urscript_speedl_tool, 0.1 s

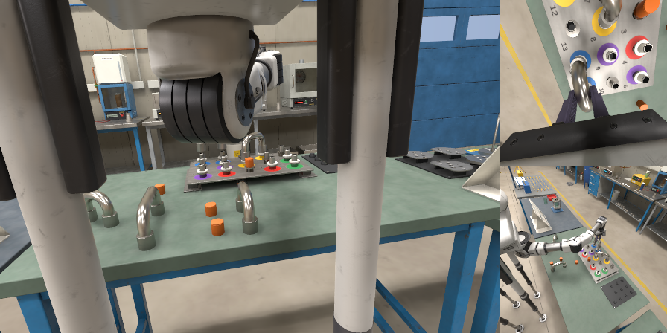R -163 154 1025, 0 100 0, 18 0 -98, 25. Base. Camera 313, -2 29 96, 100 6 0

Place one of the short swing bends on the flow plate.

speedl(in_tool([-0.009, 0.003, 0.036, 0.00, 0.00, 0.00]), a=5)
rq_move(223)
set_base([0.000, 0.000, 0.00])
